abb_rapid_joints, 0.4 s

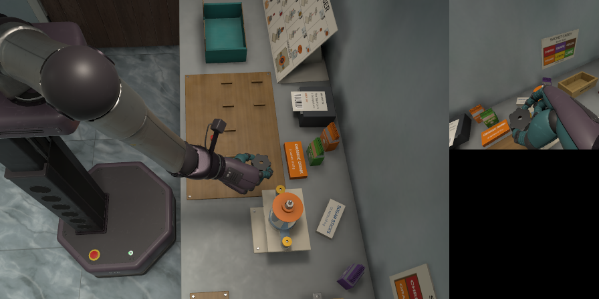R joints 47 60 17 111 -33 -39 50, 564 -151 261, 49 51 -71, 73 -68 1, 23, tips 15 20 124, 15 73 125, 6 45 65, -10 43 57, -22 41 52. Torso joints 946. Base. Camera 437 -541 1163, 4 43 -90, 100 -6 1
MoveAbsJ [46.6,60.2,17.5,111.0,-32.7,-39.3,49.6], vmax, fine, tool0;
g_MoveTo 23.4;
Set_thumb [15.5,20.3,124.3];
Set_index [15.3,72.9,125.4];
Set_middle [6.5,44.6,64.6];
Set_ring [-9.6,42.6,57.4];
Set_little [-21.5,41.0,52.4];
Set_torso [945.9];
Set_base [0.0,0.0,0.0];

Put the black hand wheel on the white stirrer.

MoveAbsJ [44.7,58.5,15.3,101.1,-20.0,-31.6,52.4], vmax, fine, tool0;
g_MoveTo 7.8;
Set_thumb [15.5,28.3,123.3];
Set_index [15.3,64.8,124.4];
Set_middle [6.5,44.2,64.6];
Set_ring [-9.7,42.8,57.3];
Set_little [-21.0,40.2,53.1];
Set_base [-0.1,-0.1,0.0];
